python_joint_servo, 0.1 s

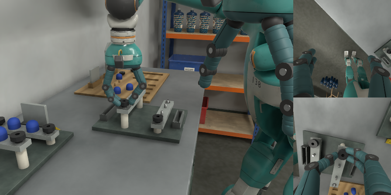R joints 115 50 -97 85 108 -76 80, 537 -119 945, -1 0 -100, 91 -42 -1, 18, tips 0 -18 145, 12 17 146, -12 18 146. L joints 133 69 -107 92 -61 84 -47, 508 232 1076, 0 0 -100, 0 -100 0, 126, tips 0 75 145, 12 -74 147, -12 -74 147. Torso joints 451. Base. Camera 736 434 1180, -40 -84 -36, -91 42 2
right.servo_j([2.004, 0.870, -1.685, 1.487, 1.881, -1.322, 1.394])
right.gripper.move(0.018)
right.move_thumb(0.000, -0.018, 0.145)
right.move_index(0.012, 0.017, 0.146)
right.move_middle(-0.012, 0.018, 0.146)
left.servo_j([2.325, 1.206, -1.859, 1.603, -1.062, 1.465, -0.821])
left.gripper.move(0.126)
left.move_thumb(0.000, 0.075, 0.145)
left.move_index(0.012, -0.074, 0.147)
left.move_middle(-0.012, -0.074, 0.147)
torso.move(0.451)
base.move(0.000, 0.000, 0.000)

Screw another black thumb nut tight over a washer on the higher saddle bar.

right.servo_j([2.031, 0.861, -1.730, 1.484, 1.903, -1.297, 1.905])
right.gripper.move(0.003)
right.move_thumb(0.000, 0.002, 0.136)
right.move_index(0.012, 0.002, 0.141)
right.move_middle(-0.012, 0.004, 0.141)
left.servo_j([2.323, 1.204, -1.860, 1.602, -1.062, 1.463, -0.821])
